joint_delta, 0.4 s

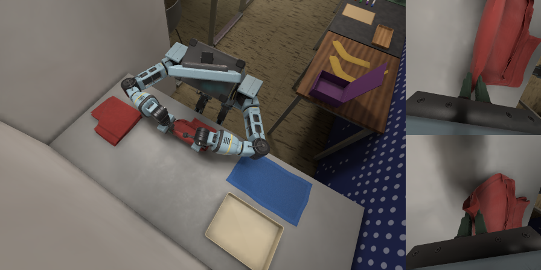R joints 121 27 -75 107 -82 95 -10, 457 -55 869, -10 17 -98, -99 -3 10, 8. L joints 122 40 -75 112 100 -97 -16, 459 140 877, -9 -14 -99, -100 -1 9, 10. Torso joints 282. Base. Camera 819 342 1907, -38 -19 -90, -51 86 4

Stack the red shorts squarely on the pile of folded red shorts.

R504500502503500502503497 L512503494503507505502497 B500500500
